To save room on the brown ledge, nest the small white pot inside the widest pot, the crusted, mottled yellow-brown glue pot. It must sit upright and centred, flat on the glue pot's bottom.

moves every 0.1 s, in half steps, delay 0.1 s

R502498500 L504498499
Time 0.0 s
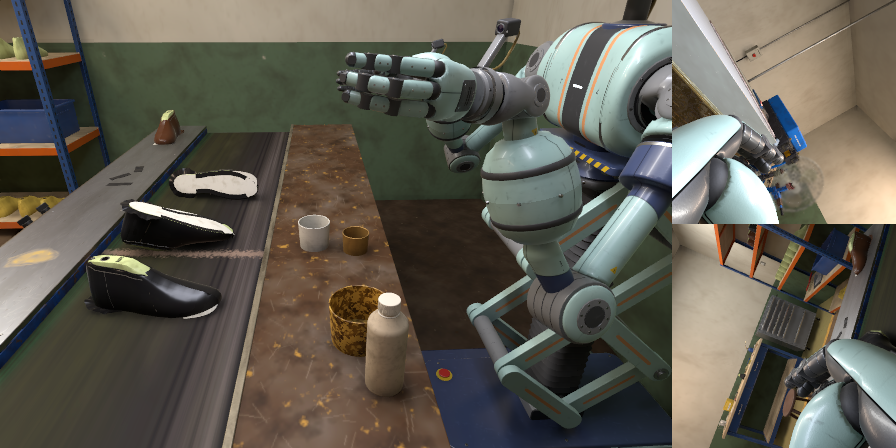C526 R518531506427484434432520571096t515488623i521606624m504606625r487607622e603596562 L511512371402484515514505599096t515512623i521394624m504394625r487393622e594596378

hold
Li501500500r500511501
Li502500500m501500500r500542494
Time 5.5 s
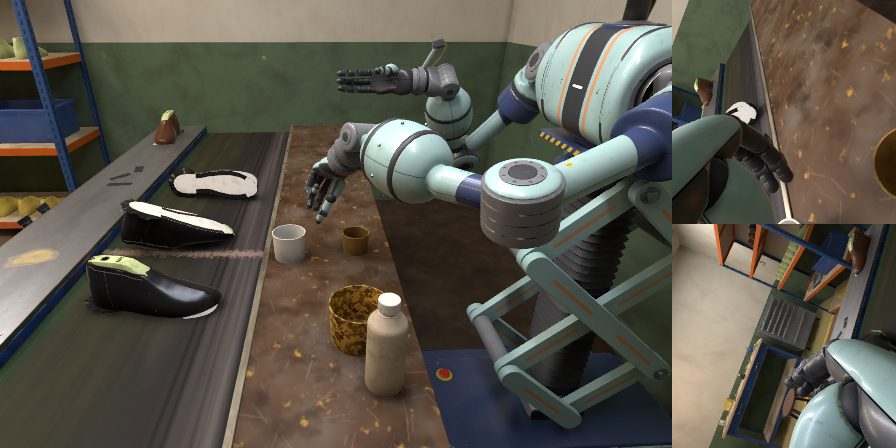C526 R518531506427484434432520571096t515488623i521606624m504606625r487607622e603596562 L493596457461591490524500403051t515486624i524420625m506420625r490460566e566552373

L471492467500492502500
L469496468500494502500
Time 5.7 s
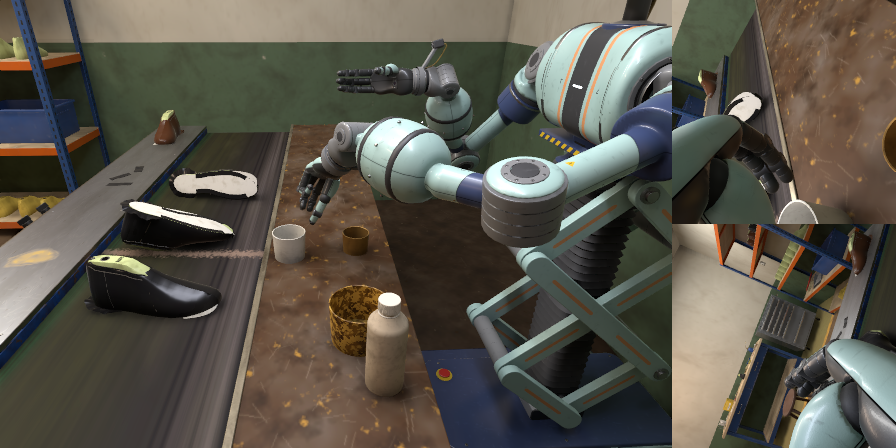C526 R518531506427484434432520571096t515488623i521606624m504606625r487607622e603596562 L490595453461591489527500404051t515486624i524420625m506420625r490460566e566551372

L472500469500494502500
L476504475500494500500
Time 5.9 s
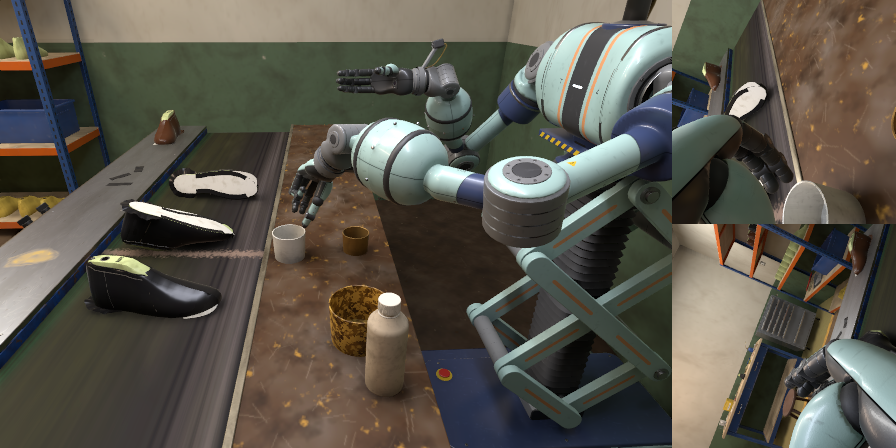C526 R518531506427484434432520571096t515488623i521606624m504606625r487607622e603596562 L486595450461591488529500404051t515486624i524420625m506420625r490460566e566551372

L485510482500496500500
L495506493
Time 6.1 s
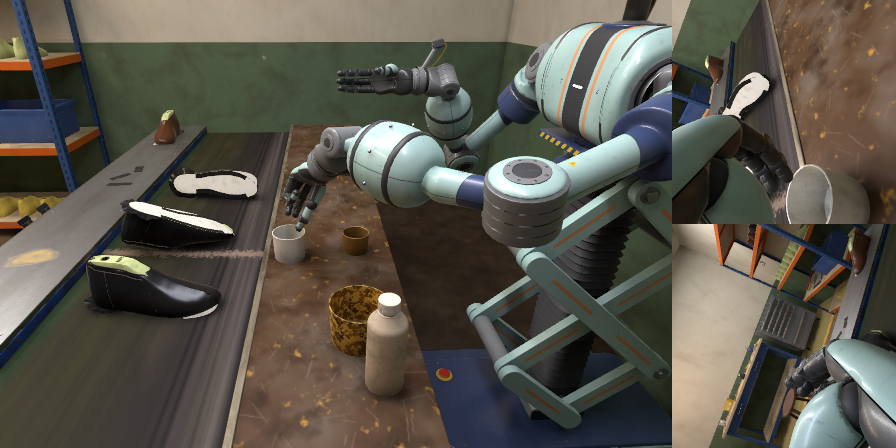C526 R518531506427484434432520571096t515488623i521606624m504606625r487607622e603596562 L483596447461591487531500405051t515486624i524420625m506420625r490460566e566551371

hold
hold
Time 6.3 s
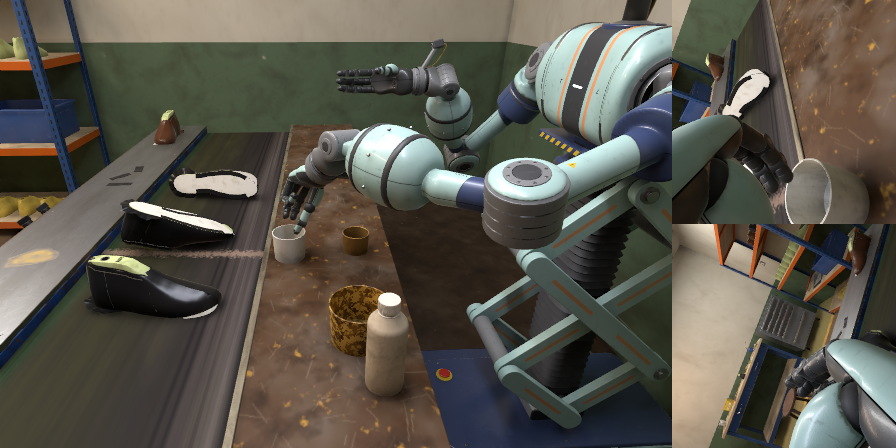C526 R518531506427484434432520571096t515488623i521606624m504606625r487607622e603596562 L483597446461591487531500405051t515486624i524420625m506420625r490460566e566551371

hold
L504508497t500496500i500503500m500504500
L503520496t500495500i500505500m500505500
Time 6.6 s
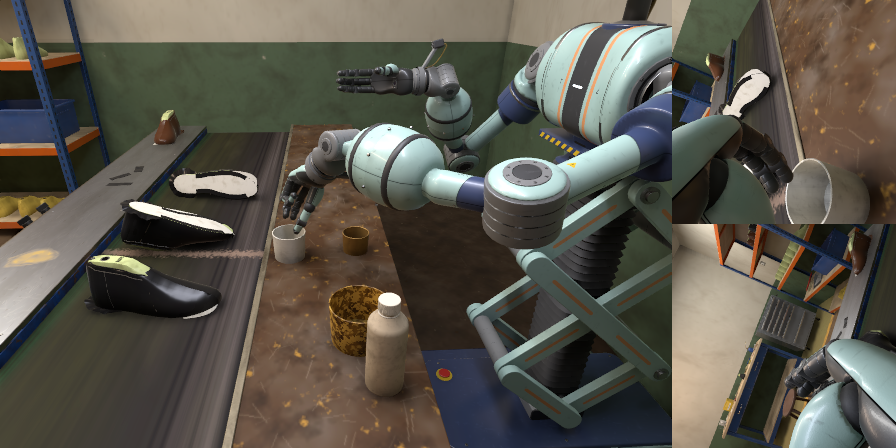C526 R518531506427484434432520571096t515488623i521606624m504606625r487607622e603596562 L483597446461591487531500405051t515486624i524420625m506420625r490460566e566551372

L503528494t500495500i500505500m500505500
L501530496t500496500i500505500m500505500
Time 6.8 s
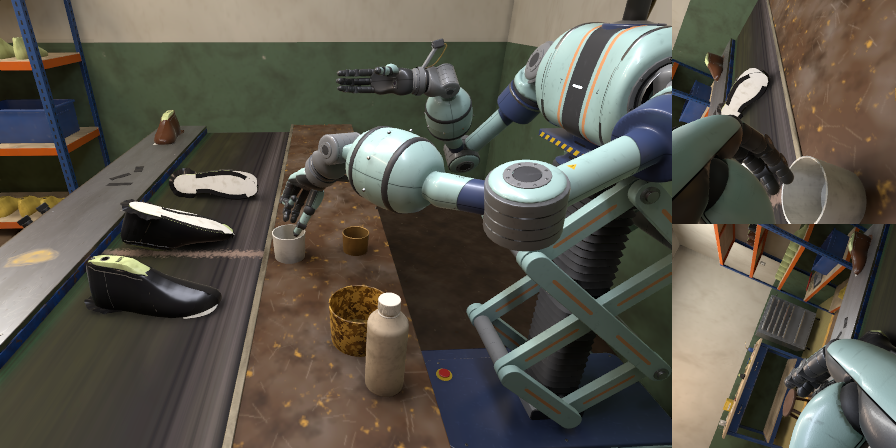C526 R518531506427484434432520571096t515488623i521606624m504606625r487607622e603596562 L483599446461591487531500405045t515483624i524422625m506423625r490460566e566552371

L502528498t500496500i500505500m500505500
L504524499i500505500m500505500e494510519
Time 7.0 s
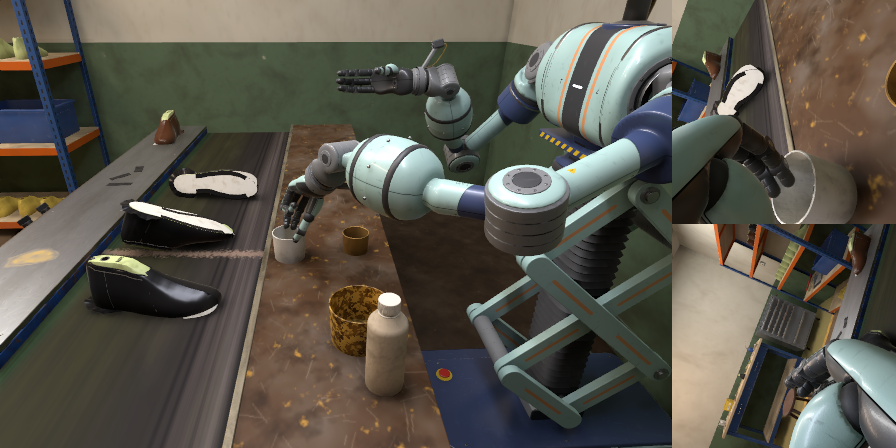C526 R518531506427484434432520571096t515488623i521606624m504606625r487607622e603596562 L482603445461591487531500405040t515481624i524425625m506426625r490460566e567554372

L504518501t500496500i500505500m500505500
L504510499t500496500i500505500m500505500
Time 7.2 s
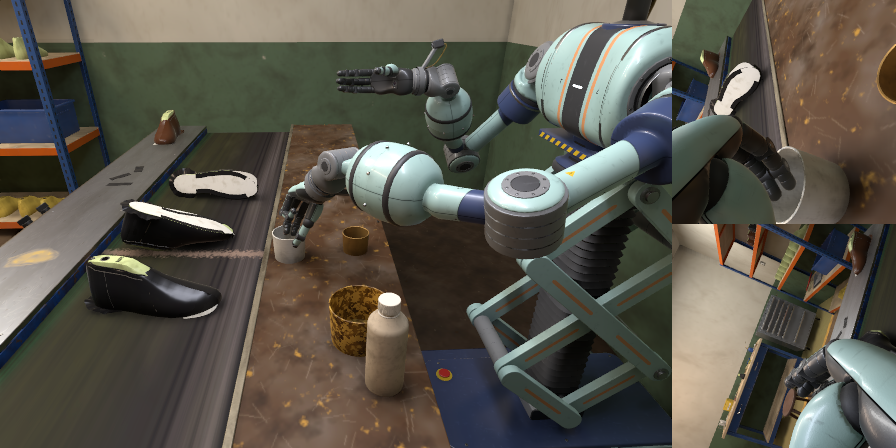C526 R518531506427484434432520571096t515488623i521606624m504606625r487607622e603596562 L483606445461591487531500405034t515479624i524429625m506429625r490460566e567555372

Lt500496500i500505500m500505500
Lt500496500i500505500m500505500
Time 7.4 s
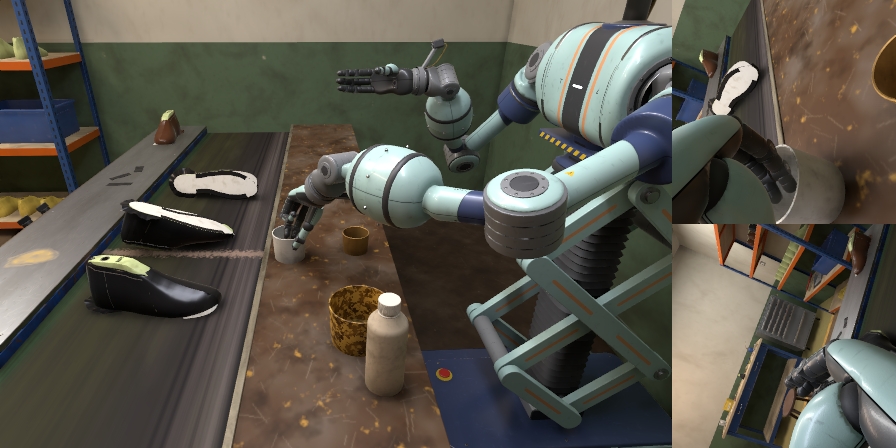C526 R518531506427484434432520571096t515488623i521606624m504606625r487607622e603596562 L482607445461591487531500405029t515477624i524432625m506432625r490460566e567555372

L504498501t500496500i500505500m500505500
Lt500496500i500505500m500505500
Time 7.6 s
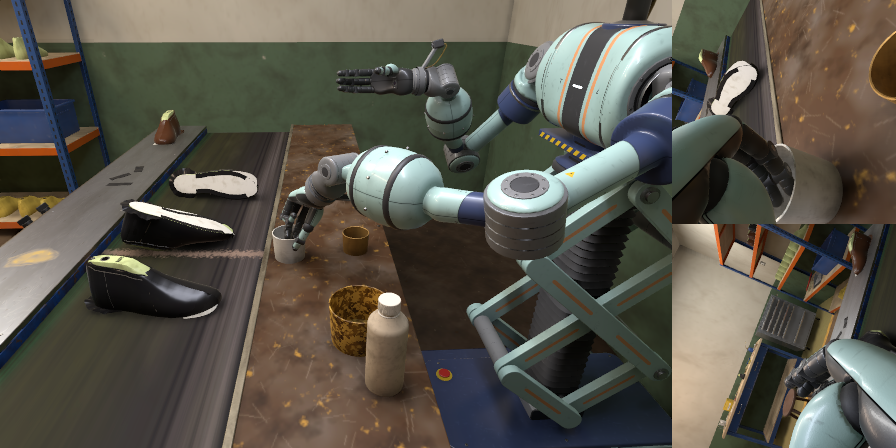C526 R518531506427484434432520571096t515488623i521606624m504606625r487607622e603596562 L483607445461591487531500405024t515474624i524435625m506436625r490460566e567556372

Lt500495500i500505500m500505500
Lt499495500i500505500m500505500
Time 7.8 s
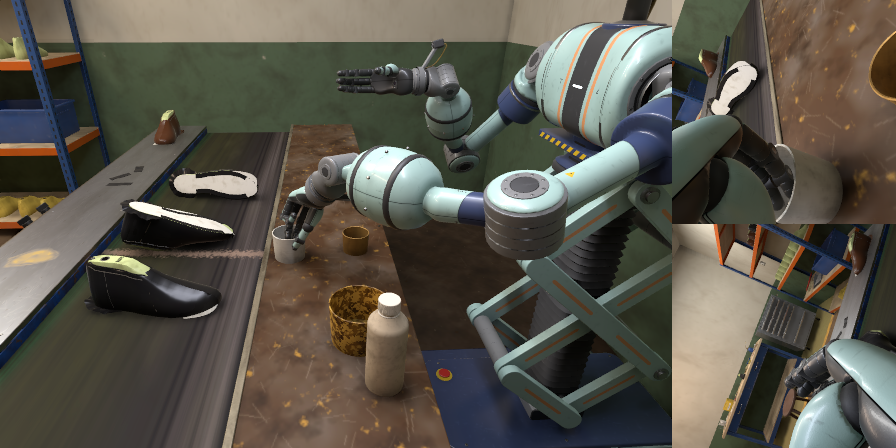C526 R518531506427484434432520571096t515488623i521606624m504606625r487607622e603596562 L483607445461591487531500405018t516472624i524438625m506439625r490460566e567556372

Lt499495500i500505500m500505500
Lt500495500i500505500m500505500
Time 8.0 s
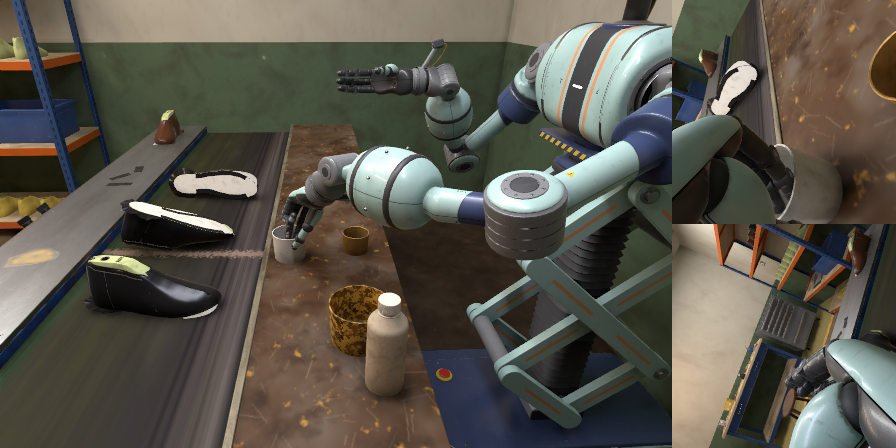C526 R518531506427484434432520571096t515488623i521606624m504606625r487607622e603596562 L483607445461591487531500405012t515469624i524441626m506442625r490460566e567556372

Lt500495500i500506500m500505500
Lt500495500i500506500m500505500
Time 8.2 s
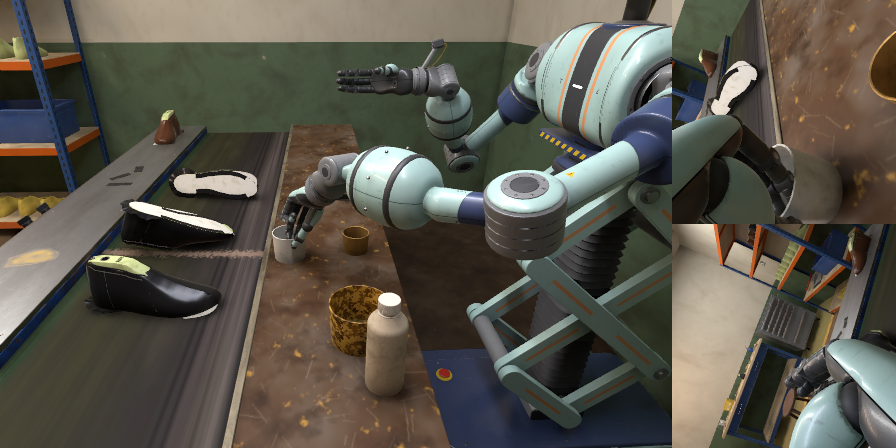C526 R518531506427484434432520571096t515488623i521606624m504606625r487607622e603596562 L483607445461591487531500405006t515466624i524444626m506445626r490460566e567556372

Lt500495500
Lt500495498i499504498m500503498
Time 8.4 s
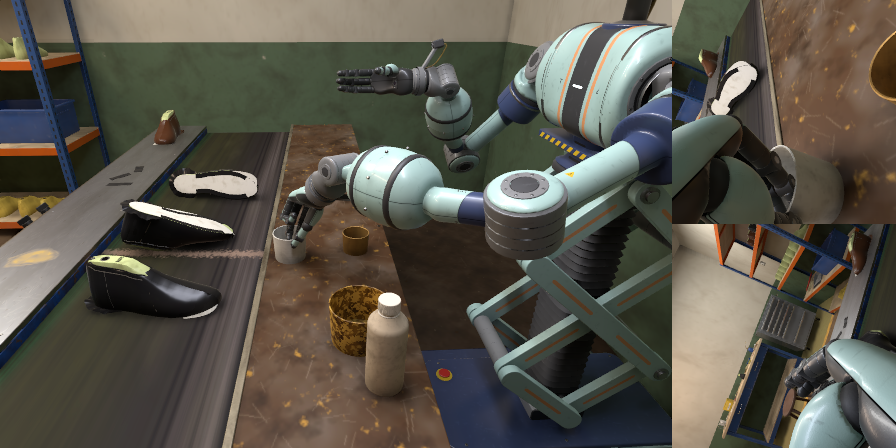C526 R518531506427484434432520571096t515488623i521606624m504606625r487607622e603596562 L483607445461591487531500405001t515464625i524447626m506448626r490460566e567556372

Lt502484493i498508496m499507495r500500497
Lt503474488i497512494m499511493
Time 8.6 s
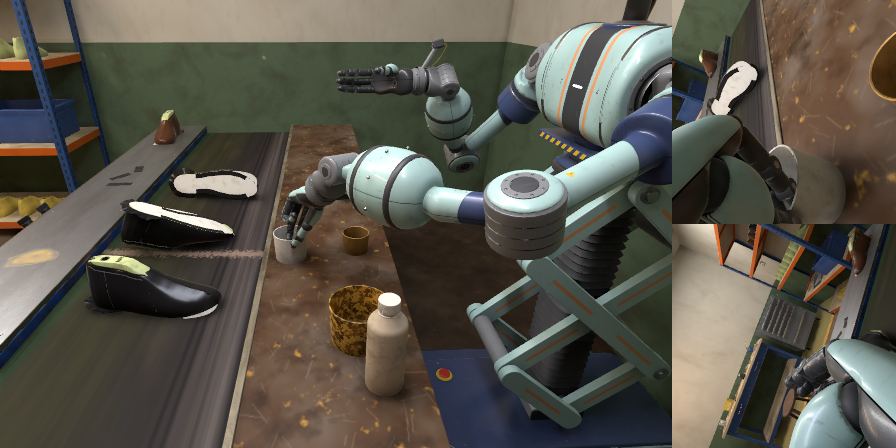C526 R518531506427484434432520571096t515488623i521606624m504606625r487607622e603596562 L483607445461591487531500405000t515463625i524448626m506448626r490460566e567556372

Lt504472487i496513494m499512493r500500497
Lt503476490i496511495m499511494r500500497
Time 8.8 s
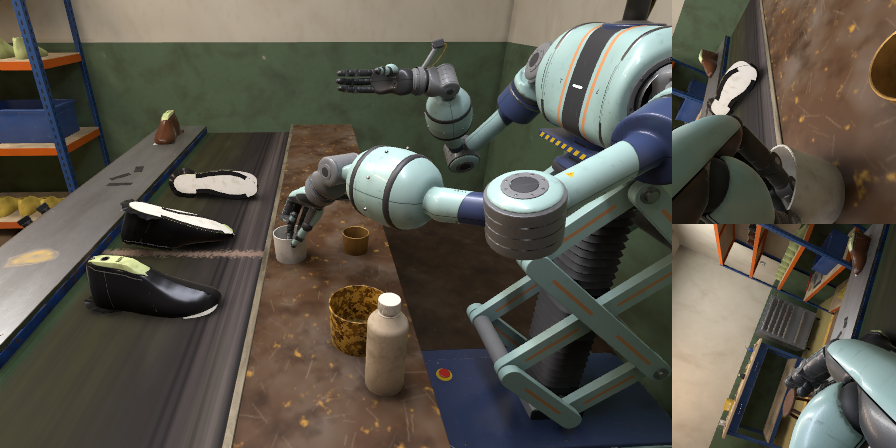C526 R518531506427484434432520571096t515488623i521606624m504606625r487607622e603596562 L483607445461591487531500405000t515462624i524449625m507449625r490460564e567556372

L504494499t503478491m497510495r500500497
L504476499r500500497
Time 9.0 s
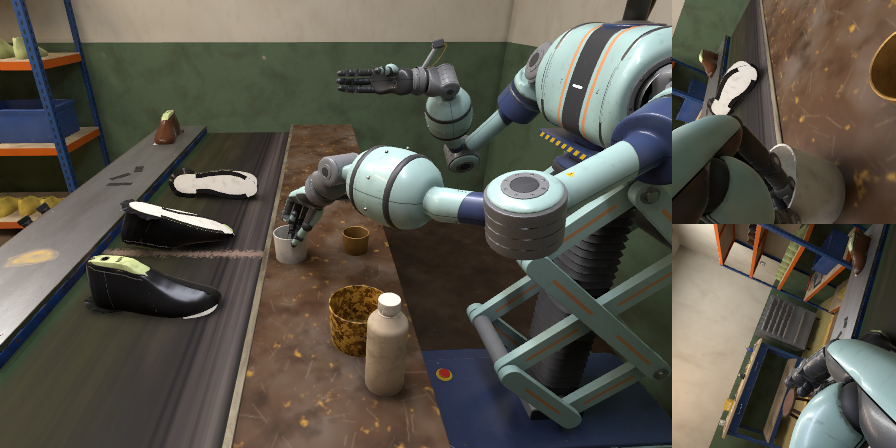C526 R518531506427484434432520571096t515488623i521606624m504606625r487607622e603596562 L483607445461591487531500405000t515461624i522449625m509449625r490460562e567556372

L504454499r500500497
L504432499
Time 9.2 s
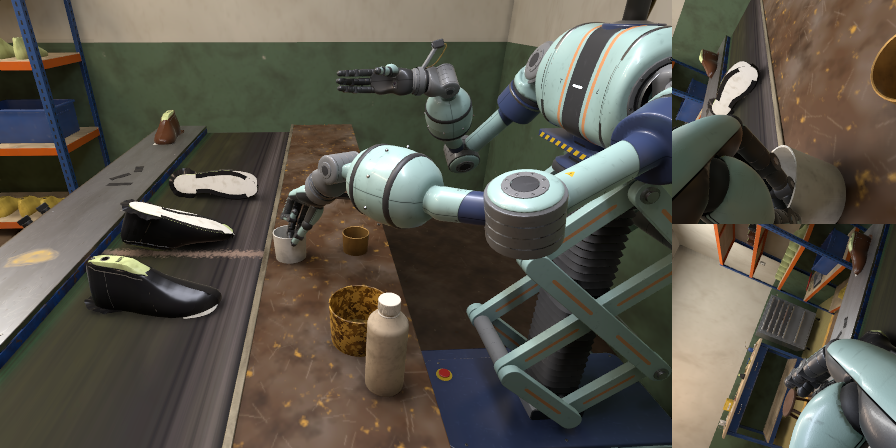C526 R518531506427484434432520571096t515488623i521606624m504606625r487607622e603596562 L482606445461591487531500405000t515461624i522449625m507449625r490460560e567555372

L507416495500498500500m499511494r500499498
L519416475
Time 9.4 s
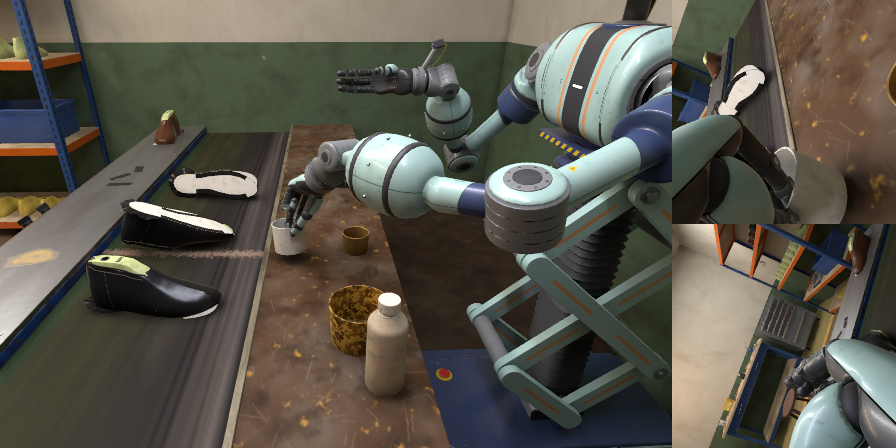C526 R518531506427484434432520571096t515488623i521606624m504606625r487607622e603596562 L483599445461591487531500405000t515461624i522449625m506449625r490460559e567552371

L532424453500496500500
L541450432500492500500t504477490r500499499e525478446
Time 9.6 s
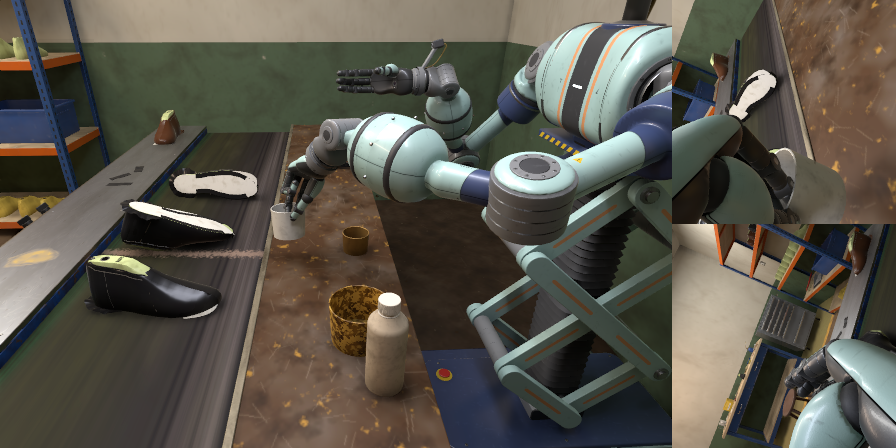C526 R518531506427484434432520571096t515488623i521606624m504606625r487607622e603596562 L484590443461591487532500405000t514461624i522449625m504449625r490459558e567548368

L548474421500488500500t504474488i498513494m501512493
L549488417500482500500r500499499
